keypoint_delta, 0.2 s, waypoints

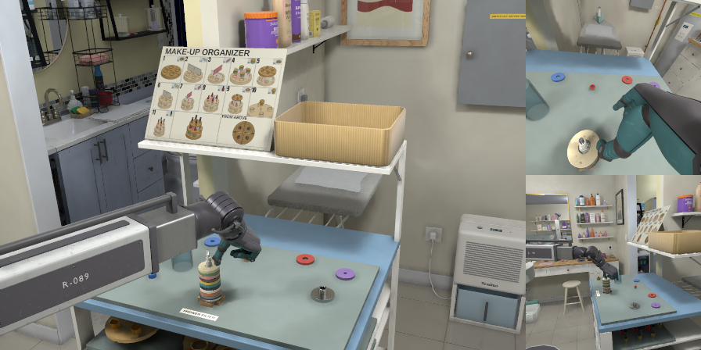R -101 646 1151, -38 89 26, 75 13 65, 37, tips 15 9 122, 15 86 123, 6 36 86, -8 31 77, -18 33 67. Base. Camera 775, -1 35 94, 100 4 0

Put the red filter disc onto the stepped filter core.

R538510528510504514508500502t500501500i500500500m500500501r500500501l500500503 B500500500
